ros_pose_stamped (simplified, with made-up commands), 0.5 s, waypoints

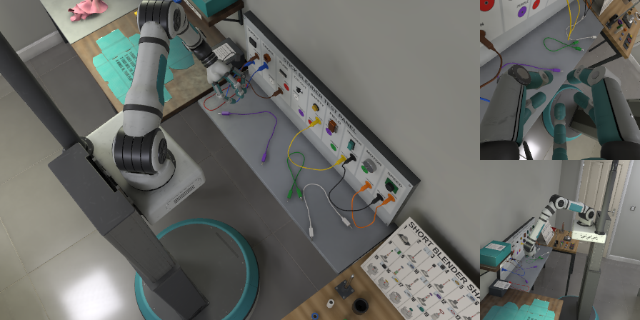R 509 179 250, 7 -75 -66, -97 11 -23, 44, tips 0 -30 147, 28 -9 147, 17 24 146, -18 24 147, -29 -9 147. Base. Camera -69 -649 1692, 25 38 -89, 75 -66 -7
pose: {position: {x: 0.5087, y: 0.1785, z: 0.2504}, orientation: {x: 0.570, y: -0.709, z: 0.347, w: 0.227}}
gripper: {position: 0.0439}
thumb: {thumb_x: 0.0000, thumb_y: -0.0298, thumb_z: 0.1467}
index: {index_x: 0.0285, index_y: -0.0093, index_z: 0.1468}
middle: {middle_x: 0.0175, middle_y: 0.0240, middle_z: 0.1461}
ring: {ring_x: -0.0181, ring_y: 0.0244, ring_z: 0.1467}
little: {little_x: -0.0288, little_y: -0.0095, little_z: 0.1466}
base: {forward: 0.0000, left: 0.0000, turn_left: 0.000}

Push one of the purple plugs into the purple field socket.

pose: {position: {x: 0.5099, y: 0.0737, z: 0.2442}, orientation: {x: 0.409, y: -0.814, z: 0.289, w: 0.294}}
gripper: {position: 0.0443}
thumb: {thumb_x: 0.0000, thumb_y: -0.0296, thumb_z: 0.1461}
index: {index_x: 0.0280, index_y: -0.0095, index_z: 0.1460}
middle: {middle_x: 0.0175, middle_y: 0.0241, middle_z: 0.1461}
ring: {ring_x: -0.0178, ring_y: 0.0242, ring_z: 0.1465}
little: {little_x: -0.0292, little_y: -0.0097, little_z: 0.1466}
base: {forward: -0.0001, left: 0.0000, turn_left: 0.000}
